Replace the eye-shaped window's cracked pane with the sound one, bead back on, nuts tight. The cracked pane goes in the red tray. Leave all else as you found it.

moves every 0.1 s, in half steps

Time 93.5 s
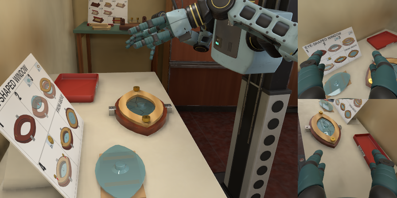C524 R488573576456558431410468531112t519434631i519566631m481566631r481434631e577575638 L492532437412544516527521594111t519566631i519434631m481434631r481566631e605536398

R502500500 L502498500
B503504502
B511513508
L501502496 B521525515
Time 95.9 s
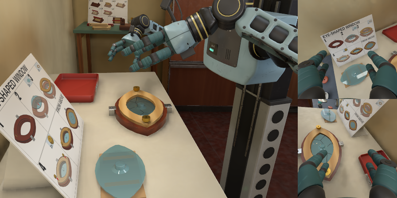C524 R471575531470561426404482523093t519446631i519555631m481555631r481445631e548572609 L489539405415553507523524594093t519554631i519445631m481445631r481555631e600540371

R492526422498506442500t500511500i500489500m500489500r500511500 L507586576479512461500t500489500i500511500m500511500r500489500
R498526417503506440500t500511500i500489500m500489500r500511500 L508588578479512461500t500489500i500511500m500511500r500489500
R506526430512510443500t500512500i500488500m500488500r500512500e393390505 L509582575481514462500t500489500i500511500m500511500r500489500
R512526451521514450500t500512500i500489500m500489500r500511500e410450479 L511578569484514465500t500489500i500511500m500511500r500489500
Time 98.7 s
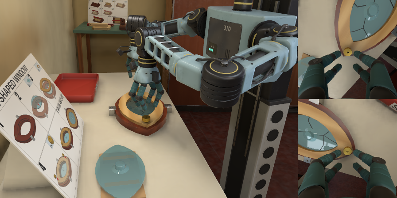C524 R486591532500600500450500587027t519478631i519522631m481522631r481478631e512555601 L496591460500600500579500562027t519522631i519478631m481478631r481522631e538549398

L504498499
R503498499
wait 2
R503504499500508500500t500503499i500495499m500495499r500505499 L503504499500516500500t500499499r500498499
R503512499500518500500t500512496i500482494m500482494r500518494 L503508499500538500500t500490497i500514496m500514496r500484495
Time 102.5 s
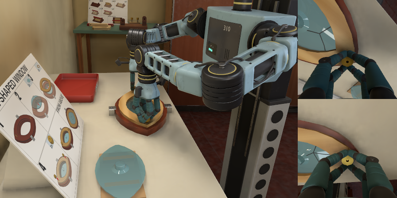C524 R486605532500600499494501600000t519496630i519508630m481506630r481494630e515559602 L496605461500600500572500431000t519505630i519494632m481495631r481505631e539550397

R504496499502378501500t499513493i500479488m500478487r500521487 L503498497499376502500
R504496499502364501500t499514492i500478487m500477486r500522486 L504498499499362502500
R504496499500360500500 L504498499499358502500
R504496499500360500500r500522487 L503498499500358500500
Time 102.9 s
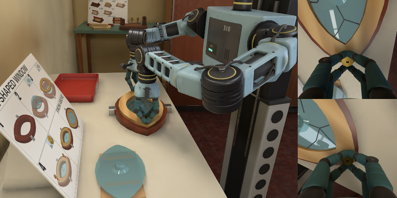C524 R486605532500600500421500561000t519496629i519507630m481506630r481495630e514558602 L496605461500600499600500510000t519505630i519494632m481495631r481505631e539552398

R504496499500360500500t499513493 L503496499500360500500e504526506
R503496499500360500500 L503496499500360500500
R503496499500360500500 L504498499499360502500
R503496499500360500500 L504498499499360502500
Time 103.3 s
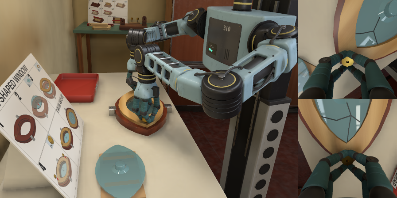C524 R486605532500600500400500493000t519496629i519507630m481506630r481495630e514556602 L496605461501600499568500573000t519505630i519495632m481495631r481505631e540556399

R503496499500360500500 L504498499499360502500
R503496499500360500500 L503498499501360503500
R504496499500360500500 L503498499501360503500
R504496499500360500500 L503498499499358502500
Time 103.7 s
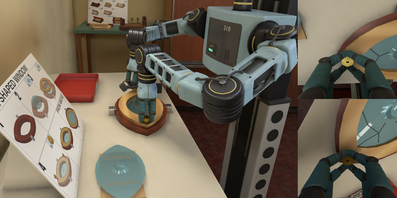C524 R486605532500600500438500422000t519496629i519507630m481506630r481495630e514555603 L496605461500600500492500600000t519505630i519495632m481495631r481505631e541559399

R505496497500360500500 L503498499500358500500e499504504
R505496497500360500500 L503498499500360500500
R505496497500360500500e494490498 L503498499500360500500
R505496497500360500500 L503498499499360502500e497498501
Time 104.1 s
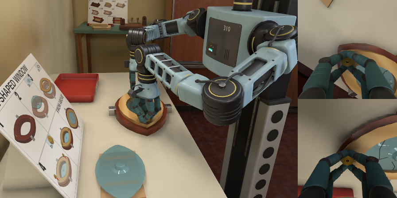C524 R486605532500600499526500403000t519496629i519507630m481505630r481495630e514554603 L496605461500600500415500552000t519505630i519495632m481495631r481505631e541561400

R505496497502360501500 L503498499499360502500
R504496499502360501500 L503498499499360502500
R504496499500360500500 L503498499500358500500e497496501
R504496499500360500500 L503498499500358500500
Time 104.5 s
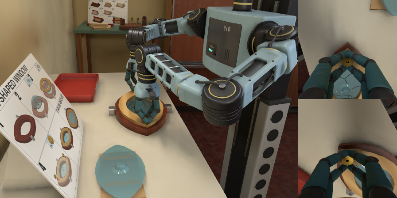C524 R486605532500600500583500445000t519496629i519507630m481505630r481495630e513553603 L496605461500600500402500482000t519505630i519495632m481495631r481505631e541562400

R504496499500360500500 L503498499500360500500
R504496499500360500500 L503498499500360500500e498494499
R504496499500360500500 L503498499500360500500
R504496499500360500500 L503498497500360500500
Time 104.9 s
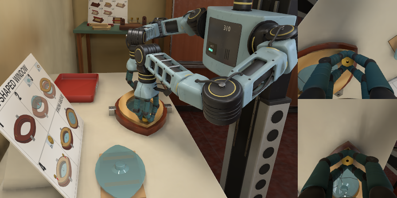C524 R486605532500600500597500524000t519496629i519507630m481505630r481494630e513552603 L496605461500600500447500415000t519505630i519495632m481495631r481505631e541561400

R504496499500360500500 L503498497500360500500
R504498499500368500500 L503498497500366500500
R504498499499406502500 L503498497500404500500
hold
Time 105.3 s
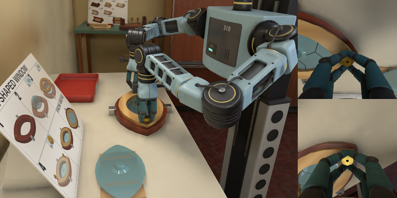C524 R486605532500600500551500586000t519496629i519507630m481505630r481495630e513551603 L496604461500600500524500403000t519505630i519495632m481495631r481505631e542564402

hold
R504496499502496501500
hold
hold
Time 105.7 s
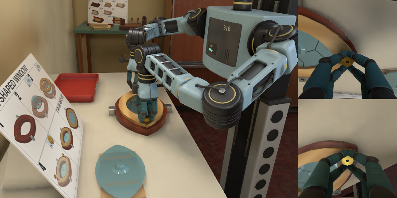C524 R486604532500600500547500588000t519496629i519507630m481505630r481495630e513551603 L496604461500600500527500404000t519505630i519495632m481495631r481505631e542565402

L503498499499500502500
hold
hold
hold
R504498499500506500500t499511494i500481489m500481488r500520488 L503498497500504500500t499488493i500523486m500523486r500477486
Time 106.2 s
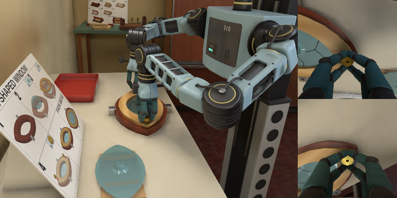C524 R486604532500600500547500588000t519496629i519507630m481505630r481495630e513551603 L496604461500600500528500404000t519505630i519495632m481495631r481505631e542565402

R504498499500516500500t499502498i500491495m500492495r500508495 L503498497500516500500t499497497i500511493m500510493r500490493
R504496499500554500500t499492501i500504500m500506500r500495500 L503498497500552500500t499507500i500495498m500495498r500505498
R504496499500594500500t499488501i500509501m500510501r500490501 L503498499500592500500t499511502i500490500m500490500r500511500
R504496499500624500500t499488501i500511502m500510501r500489501 L503498499500622500500t499511502i500489500m500489501r500511501
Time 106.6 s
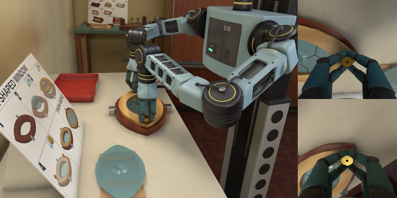C524 R486604532500600500568500573003t519490630i519509629m481509630r481491630e513552603 L496605461500600500503500400003t519510630i519490631m481491630r481509630e542563401

R503498499500636500500t500491501i500510502m500509501r500489501 L503498499500634500500t500509501i500490500m500490501r500510501
R501500498500638500500t500497501i500504501m500504501r500495501 L503498499500638500500t500503500i500496500m500495500r500504500
R501500498500638500500t500501500i500501500m500501500r500499500e497502497 L503498499501638498500t500499500i500499500m500499500r500501500
R503500499500638500500t500502500i500499500 L502498501500638500500t500498500i500501500r500499500
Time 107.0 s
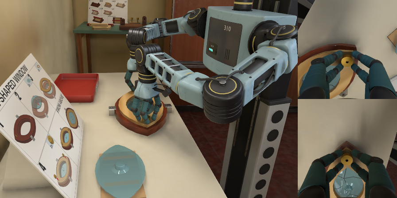C524 R486604532500600500600500501019t519482631i519517631m481517631r481482631e513552603 L496604461500600500430500429018t518517631i519482631m481483631r481517631e541559400

R503498499502638501500 L503500499500638500500m500501500
R503498499500638500500r500501500 L503498499500638500500i500501500
R503498499500638500500 L503498499500638500500
R502500501500638500500 L503498499500636500500
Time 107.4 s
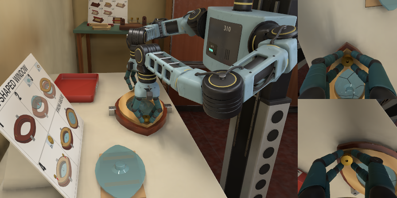C524 R486604532500600500569500428017t519484631i519517631m481516631r481483631e513553603 L496604461500600500400500503016t518516631i519483631m481483631r481516631e540556399

R502498501500640500500 L503500499500636500500
R502498501500640500500 L503498499500636500500
R503498499500638500500 L503500499500638500500
R503498499500638500500 L503498499500638500500
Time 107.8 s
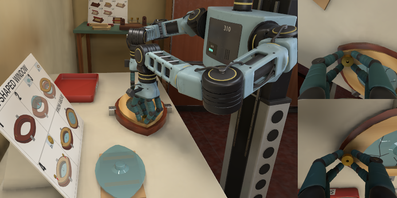C524 R486604532500600500494500400017t519484631i519516631m481516631r481484631e514554603 L496604461500600500433500574016t518516631i519484631m481483631r481516631e539552398

R503500499500638500500 L503500499500638500500
R503500499500638500500 L503498499500638500500
R503500499500638500500e499502497 L502498501500638500500
R503498499500638500500 L502498501500638500500
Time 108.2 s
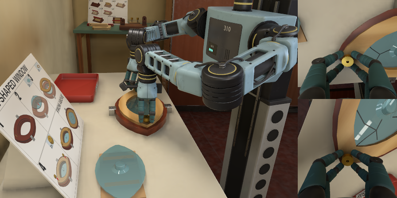C524 R486604532500600500423500436017t519484631i519516631m481516631r481484631e514555603 L496604461500600499509501600016t518516631i519484631m481483631r481516631e539550398

R502498501500640500500 L503498499500636500500
R502498501500640500500 L503500499501636498500
R503498499500638500500 L503500499501636498500
R503498499500638500500 L503498499501638498500
